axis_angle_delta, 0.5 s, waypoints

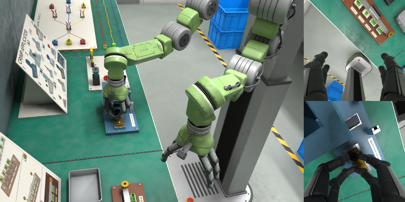R 523 38 853, 0 0 -100, -86 51 0, 17, tips 18 -17 146, 18 17 146, -18 5 145, -18 -4 145. L 386 462 997, -1 0 -100, 65 -76 0, 126, tips 18 74 147, 18 -74 147, -18 -74 147, -18 74 147. Base. Camera 682 970 1681, -24 -74 -62, -96 26 7

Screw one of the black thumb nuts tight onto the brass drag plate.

right position: -0.1 0.0 0.0; rotation: -0.11 0.11 -0.99 0.5; gripper: 2.0; thumb: 0.0 -0.2 0.0; index: 0.0 0.1 0.0; middle: 0.0 0.1 0.0; ring: 0.0 -0.1 0.0
left position: 0.0 0.0 0.0
base: 0.0 0.0 0.0
